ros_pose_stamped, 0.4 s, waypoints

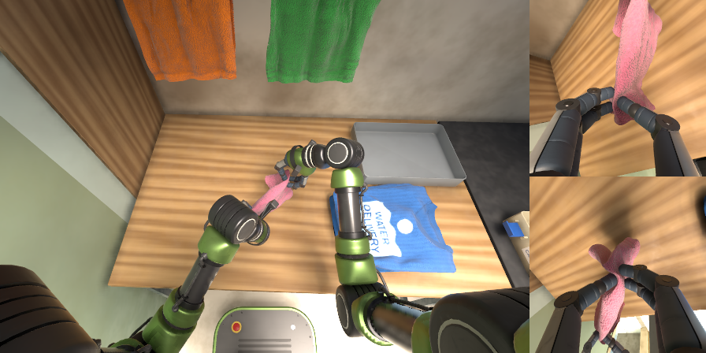R 524 -69 183, 10 26 -96, -41 -87 -27, 3, tips 0 -8 141, 12 10 144, -12 15 146. L 405 45 183, 63 13 -76, -53 -65 -55, 2, tips 0 7 142, 12 -12 146, -12 -11 146. Base. Head 0 57. Camera 102 0 860, 54 0 -84, 0 -100 0
right_pose: {position: {x: 0.5241, y: -0.0694, z: 0.1835}, orientation: {x: -0.966, y: 0.216, z: -0.020, w: 0.137}}
right_gripper: {position: 0.0034}
right_thumb: {thumb_x: 0.0000, thumb_y: -0.0084, thumb_z: 0.1413}
right_index: {index_x: 0.0115, index_y: 0.0096, index_z: 0.1442}
right_middle: {middle_x: -0.0115, middle_y: 0.0146, middle_z: 0.1459}
left_pose: {position: {x: 0.4055, y: 0.0447, z: 0.1834}, orientation: {x: -0.864, y: 0.368, z: -0.282, w: 0.195}}
left_gripper: {position: 0.0021}
left_thumb: {thumb_x: 0.0000, thumb_y: 0.0075, thumb_z: 0.1417}
left_index: {index_x: 0.0115, index_y: -0.0121, index_z: 0.1460}
left_middle: {middle_x: -0.0115, middle_y: -0.0113, middle_z: 0.1456}
base: {forward: 0.0000, left: 0.0000, turn_left: 0.000}
head: {pan: 0.001, tilt: 1.001}

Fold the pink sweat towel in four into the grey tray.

right_pose: {position: {x: 0.5297, y: -0.0888, z: 0.1921}, orientation: {x: -0.938, y: 0.288, z: -0.046, w: 0.188}}
right_gripper: {position: 0.0004}
right_thumb: {thumb_x: 0.0000, thumb_y: 0.0051, thumb_z: 0.1347}
right_index: {index_x: 0.0115, index_y: -0.0010, index_z: 0.1392}
right_middle: {middle_x: -0.0115, middle_y: -0.0025, middle_z: 0.1387}
left_pose: {position: {x: 0.4378, y: 0.0480, z: 0.1914}, orientation: {x: -0.786, y: 0.443, z: -0.365, w: 0.229}}
left_gripper: {position: 0.0000}
left_thumb: {thumb_x: 0.0000, thumb_y: -0.0068, thumb_z: 0.1347}
left_index: {index_x: 0.0115, index_y: 0.0034, index_z: 0.1390}
left_middle: {middle_x: -0.0115, middle_y: 0.0035, middle_z: 0.1391}
